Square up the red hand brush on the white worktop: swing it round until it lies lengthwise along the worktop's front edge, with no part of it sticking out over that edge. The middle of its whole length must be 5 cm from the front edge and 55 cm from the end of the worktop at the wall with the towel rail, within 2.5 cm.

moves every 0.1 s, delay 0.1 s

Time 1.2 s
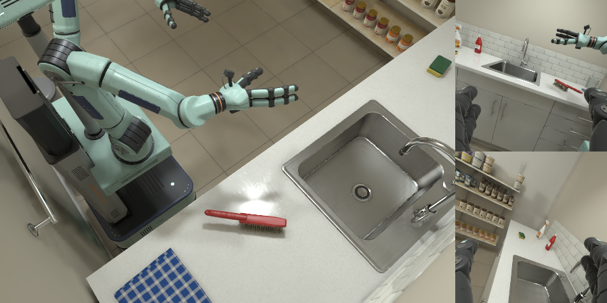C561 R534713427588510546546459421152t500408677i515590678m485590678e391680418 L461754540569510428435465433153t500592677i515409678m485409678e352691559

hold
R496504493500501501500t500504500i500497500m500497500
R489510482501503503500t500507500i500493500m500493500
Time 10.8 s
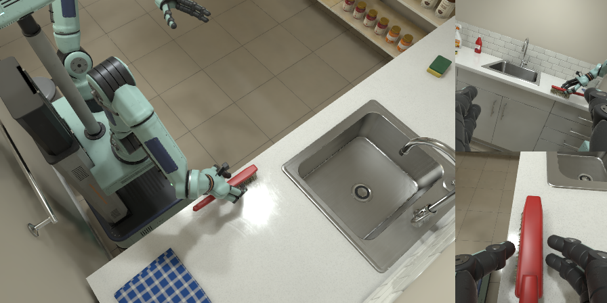C561 R503798381548580536561499421047t500465677i515534678m485534678e425681402 L461754540569510428435465433153t500592677i515409678m485409678e352691559

R494489495t500493500i500507500m500507500e497498510
R489481492t500491500i500510500m500510500
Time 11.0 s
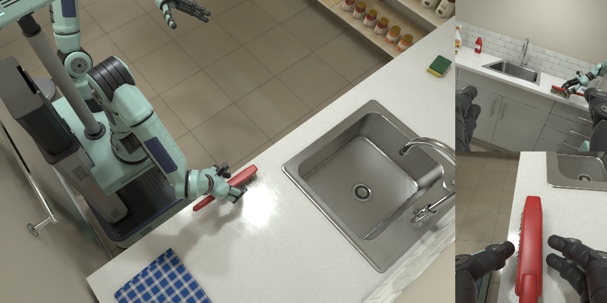C561 R503796381548580536561499421050t500463677i515535678m485535678e424681403 L461754540569510428435465433153t500592677i515409678m485409678e352691559

R486474490t500489500i500511500m500511500
R483469488t500489500i500511500m500511500
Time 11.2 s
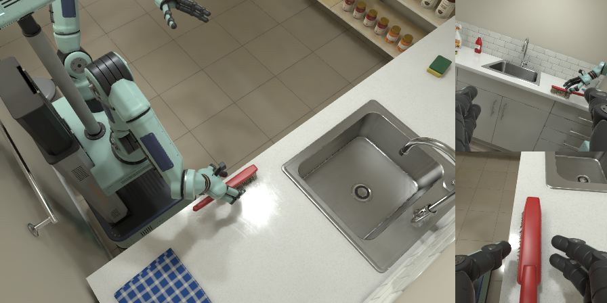C561 R499790379549580536561499421066t500455677i515543678m485543678e422680408 L461754540569510428435465433153t500592677i515409678m485409678e352691559

R481464485t500489500i500511500m500511500
R481462485
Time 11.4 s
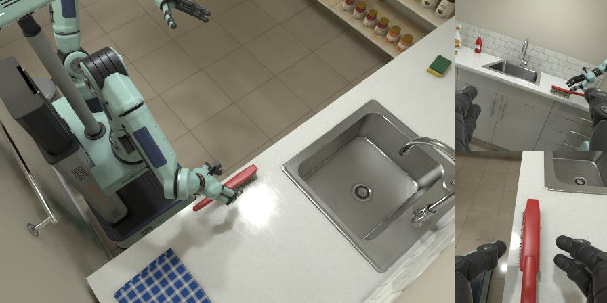C561 R496785376549580535561498420076t500450677i515548678m485548678e420679410 L461754540569510428435465433153t500592677i515409678m485409678e352691559

R483463487
R485467489
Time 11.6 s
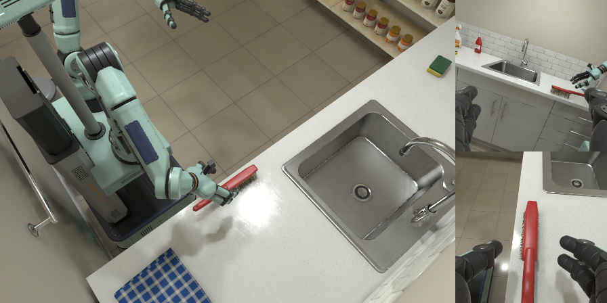C561 R491775373549580535560498420086t500445677i515553678m485553678e415678415 L461754540569510428435465433153t500592677i515409678m485409678e352691559

R488472491i500501500
R492481493e499499505
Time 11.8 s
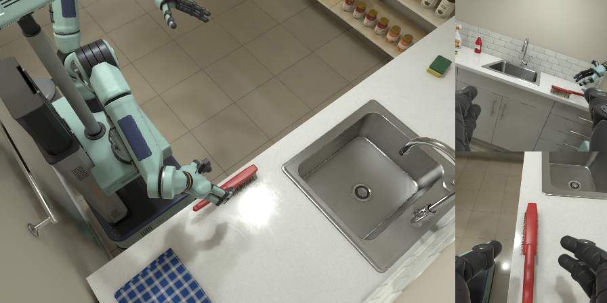C561 R489769371549580535560498420087t500444677i515554678m485554678e413678416 L461754540569510428435465433153t500592677i515409678m485409678e352691559

R497492497
hold
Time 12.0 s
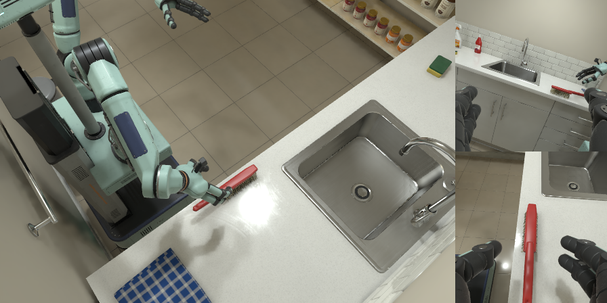C561 R488766370549580536561499420087t500444677i515554678m485554678e414678417 L461754540569510428435465433153t500592677i515409678m485409678e352691559

hold
hold
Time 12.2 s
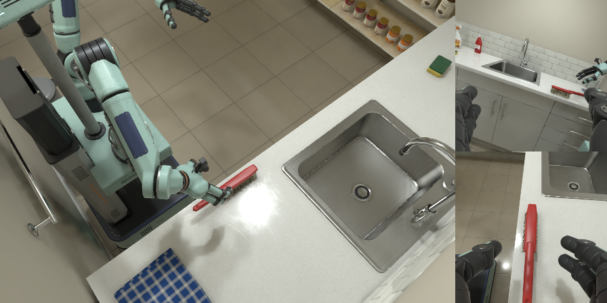C561 R488767370548580536561499421087t500444677i515554678m485554678e414678417 L461754540569510428435465433153t500592677i515409678m485409678e352691559

hold
hold
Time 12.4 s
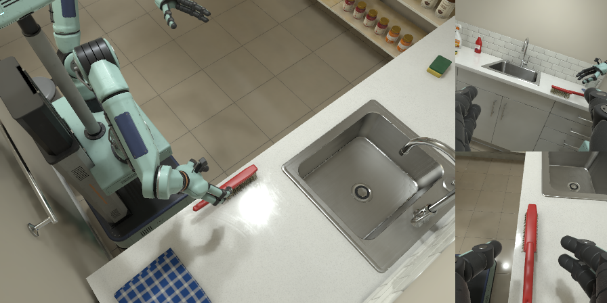C561 R488767370548580536561499421087t500444677i515554678m485554678e414678417 L461754540569510428435465433153t500592677i515409678m485409678e352691559

hold
hold
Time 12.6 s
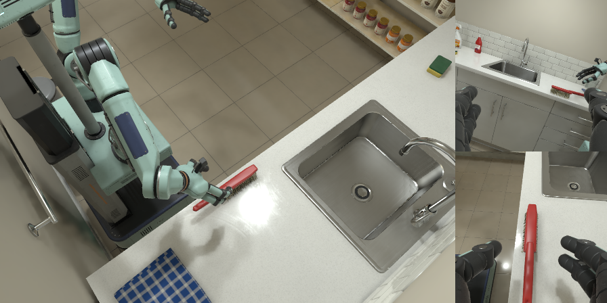C561 R488767370548580536561499421087t500444677i515554678m485554678e414678417 L461754540569510428435465433153t500592677i515409678m485409678e352691559

hold
hold
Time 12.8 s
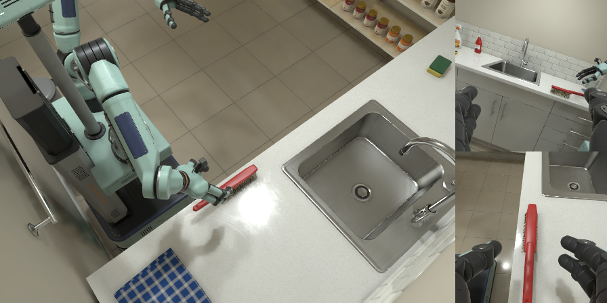C561 R488767370548580536561499421087t500444677i515554678m485554678e414678417 L461754540569510428435465433153t500592677i515409678m485409678e352691559

done
